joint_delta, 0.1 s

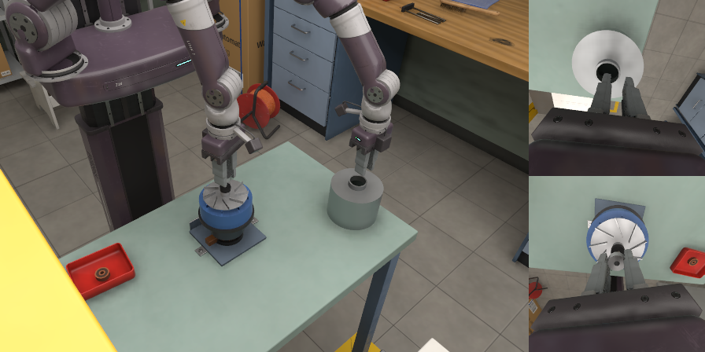R joints -31 40 24 96 0 21 -168, 390 12 202, -1 -1 -100, 32 -95 0, 25. L joints 17 59 27 57 0 37 -17, 528 336 150, 0 0 -100, 0 100 0, 21. Torso joints 885. Base. Camera 1041 -425 886, -57 49 -66, 64 77 2

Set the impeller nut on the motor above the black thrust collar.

R502505502498500495498476 B500500500
